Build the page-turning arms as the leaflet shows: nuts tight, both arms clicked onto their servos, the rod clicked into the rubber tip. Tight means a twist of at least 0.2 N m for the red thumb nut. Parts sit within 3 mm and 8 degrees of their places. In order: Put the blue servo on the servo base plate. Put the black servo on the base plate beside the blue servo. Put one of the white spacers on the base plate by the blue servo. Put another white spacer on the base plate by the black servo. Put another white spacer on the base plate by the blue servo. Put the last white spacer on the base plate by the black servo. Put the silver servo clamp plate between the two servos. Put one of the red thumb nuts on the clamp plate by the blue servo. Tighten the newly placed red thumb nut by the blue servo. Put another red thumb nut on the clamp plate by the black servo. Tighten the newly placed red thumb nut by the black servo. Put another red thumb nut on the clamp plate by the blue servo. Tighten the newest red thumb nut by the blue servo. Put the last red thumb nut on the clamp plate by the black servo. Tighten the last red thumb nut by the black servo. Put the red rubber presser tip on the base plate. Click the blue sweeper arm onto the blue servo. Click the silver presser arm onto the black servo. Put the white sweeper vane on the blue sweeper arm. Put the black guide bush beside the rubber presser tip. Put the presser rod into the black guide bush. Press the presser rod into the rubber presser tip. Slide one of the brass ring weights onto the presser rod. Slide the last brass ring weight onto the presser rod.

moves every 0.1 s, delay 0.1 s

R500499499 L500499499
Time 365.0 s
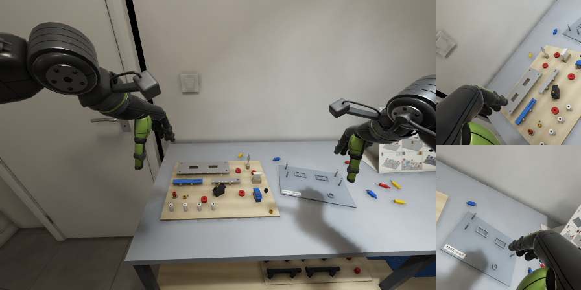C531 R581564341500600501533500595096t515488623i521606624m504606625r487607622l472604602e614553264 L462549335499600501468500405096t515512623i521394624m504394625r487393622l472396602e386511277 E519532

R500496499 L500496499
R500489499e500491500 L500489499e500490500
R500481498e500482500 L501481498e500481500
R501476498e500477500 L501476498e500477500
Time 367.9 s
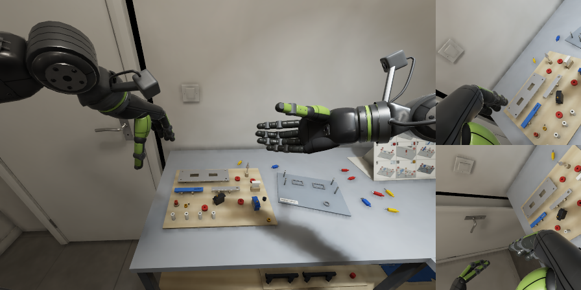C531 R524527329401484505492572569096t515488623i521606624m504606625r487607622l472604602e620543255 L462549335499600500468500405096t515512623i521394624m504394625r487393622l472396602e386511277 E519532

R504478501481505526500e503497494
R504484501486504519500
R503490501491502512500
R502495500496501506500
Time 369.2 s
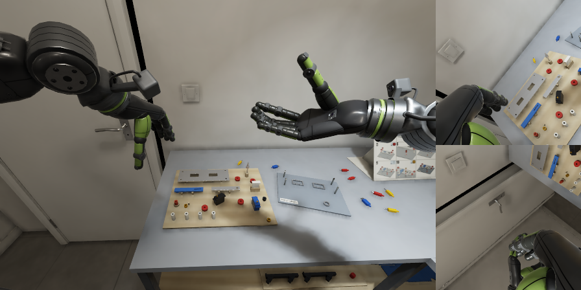C531 R526514330419447525461580545096t515488623i521606624m504606625r487607622l472604602e621542252 L462549335499600500468500405096t515512623i521394624m504394625r487393622l472396602e386511277 E519532

R500499499
R500499499499500500500
R501496499497500503500
R502492500494501508500
R505489502490503514500
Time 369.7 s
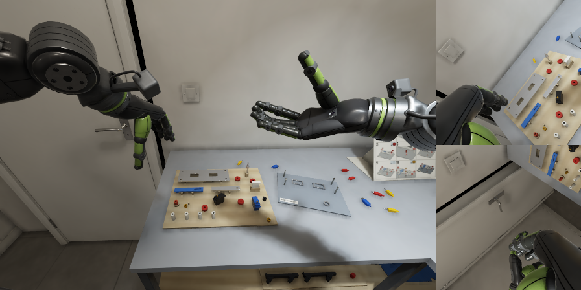C531 R526513331421445527459580543096t515488623i521606624m504606625r487607622l472604602e621542252 L462549335499600500468500405096t515512623i521394624m504394625r487393622l472396602e386511277 E519532

R507485504485504520500
R511483507481504525500e501496497
R514484509476505530500
R519486512472506534500
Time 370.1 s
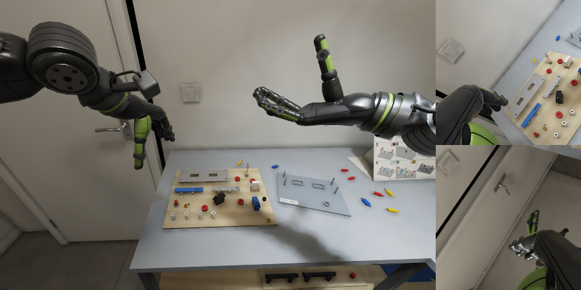C531 R531506334443432547436572526096t515488623i521606624m504606625r487607622l472604602e621541251 L462549335499600501468500405096t515512623i521394624m504394625r487393622l472396602e386511278 E519532

R524491514468506539500
R529498516465507543500
R532507517463509546500
R534518516461510548500
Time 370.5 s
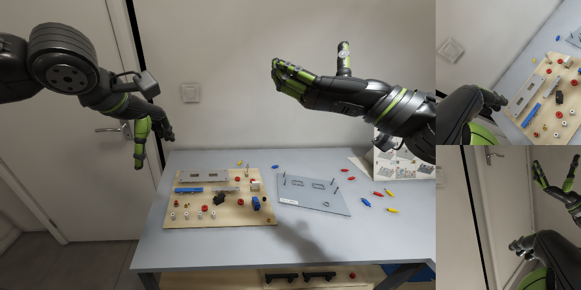C531 R544504343490445583405529508096t515488623i521606624m504606625r487607622l472604602e622539249 L462549335499600500468500405096t515512623i521394624m504394625r487393622l472396602e386511278 E519532

R534530513460511549500e502495493
R534539508460514550500e502493492
R532546501461518550500e502494493
R528552493462520548500e502496494
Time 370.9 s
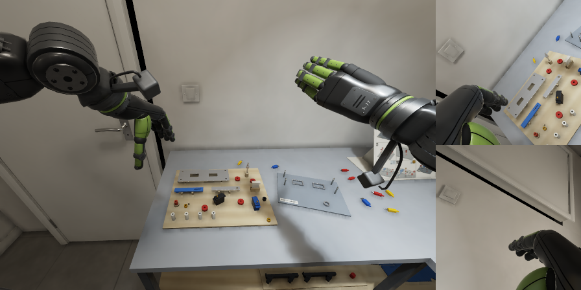C531 R560522349527510596411465529096t515488623i521606624m504606625r487607622l472604602e623537246 L462549335499600500468500405096t515512623i521394624m504394625r487393622l472396602e386511278 E519532

R524555484463522545500e502496493
R521556476465525541500e501496494
R517553470467527536500e501496495
R513547466470527531500e501495495
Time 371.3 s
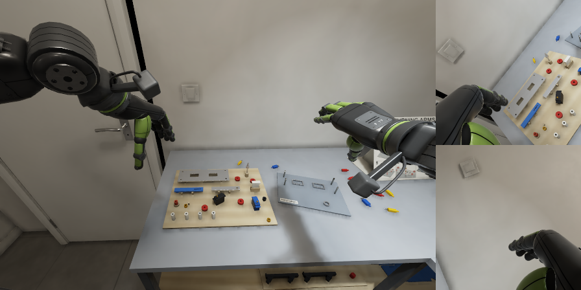C531 R570549340526575561462449577096t515488623i521606624m504606625r487607622l472604602e624536243 L462549335499600500468500405096t515512623i521394624m504394625r487393622l472396602e386511278 E519532

R511542463473526525500e500494495
R508535463476525520500
R506527465479522516500
R505520469483519511500
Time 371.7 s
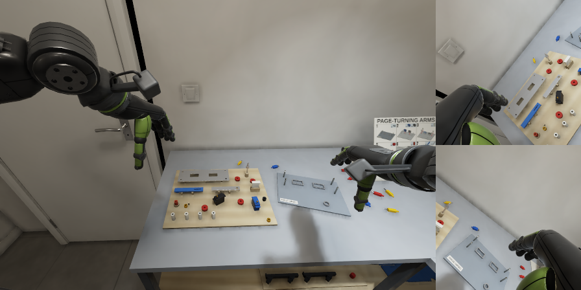C531 R574568323509598520511479597096t515488623i521606624m504606625r487607622l472604602e625535240 L462549335499600500468500405096t515512623i521394624m504394625r487393622l472396602e386511278 E519532

R503515474486515507500
R502510481490510505500e499496499
R501504490495506503500
R500500496
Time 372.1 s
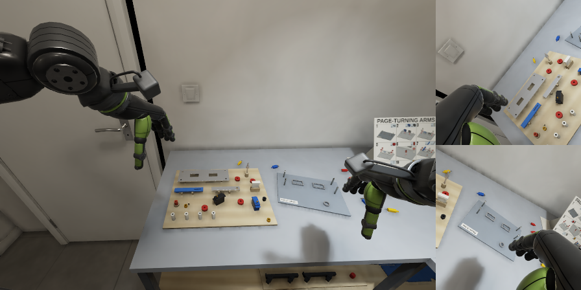C531 R575574313500600501533500595096t515488623i521606624m504606625r487607622l472604602e625534239 L462549335499600500468500405096t515512623i521394624m504394625r487393622l472396602e386511278 E519532

R500499498499500500500
R500499499
hold
hold
hold
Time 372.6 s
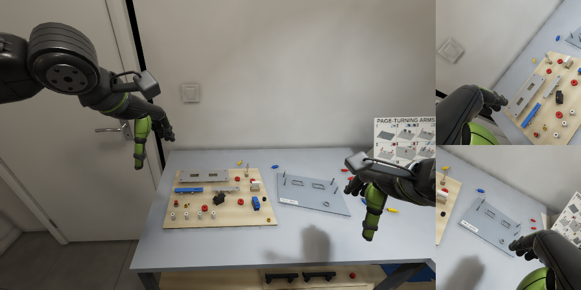C531 R575575313500600500533501595096t515488623i521606624m504606625r487607622l472604602e625534239 L462549335499600500468500405096t515512623i521394624m504394625r487393622l472396602e386511278 E519532

hold
R500499500
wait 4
Ri501500500r500493501l500499501
Ri502500500m501500500r500467498l502482507
Ri502500500m502500500r502439474l505451500
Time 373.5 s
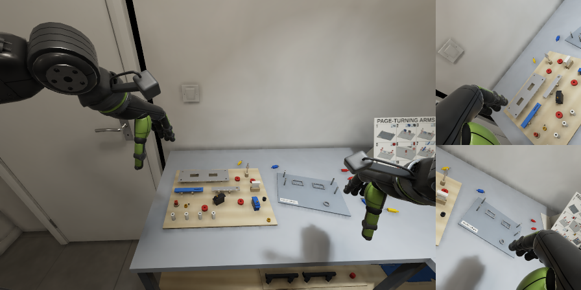C531 R575575313500600500533500595096t515488623i521606624m504606625r488605622l472604602e625534239 L462549335499600500468500405096t515512623i521394624m504394625r487393622l472396602e386511278 E519532

Rr502445453l507437474
Rr504469452l505456454
Rr502494471
Rr500499488l501499482
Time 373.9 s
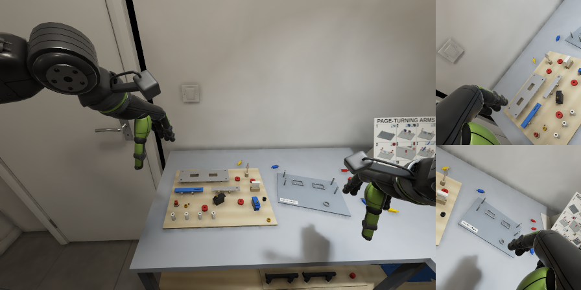C531 R575575313500600500533500595096t515488623i523606624m506606625r490541579l478539581e625534239 L462549335499600500468500405096t515512623i521394624m504394625r487393622l472396602e386511278 E519532

Rr500500494l501500493
R504499497500504500500t500505501i501492501m500495500l501500496
R512498492500511500500l500501497
R518497489500517499500t500512501i500486501m500488500
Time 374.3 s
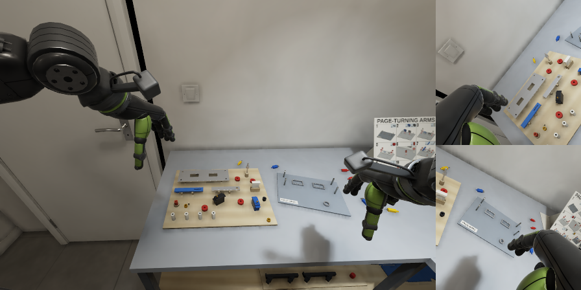C531 R576575313500600500535501594096t515489623i523604625m506605625r490540566l479538561e625534239 L462549335499600500468500405096t515512623i521394624m504394625r487393622l472396602e386511278 E519532

R519497488500519499500t500514500i500489500m500488500
R520497487500519500500t500512500i500488500m500488500
R522497487500519500500t500512500i500489500m500488500
R523497486500519500500t500514500i500488500m500488500
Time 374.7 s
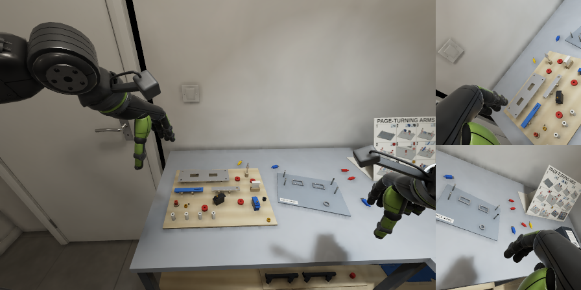C531 R584574308500600500559500581070t515504624i524588625m506591625r490540566l479539560e626534236 L462549335499600500468500405096t515512623i521394624m504394625r487393622l472396602e386511278 E519532

R524496486500519499500t500514500i500489500m500488500
R523497486500519499500t500511500i500490500m500488500e501496491
R521497488500519500500t500507500i500494500m500493500e501497493
R519497489500519500500t500502500m500495500e501499496 L500499499
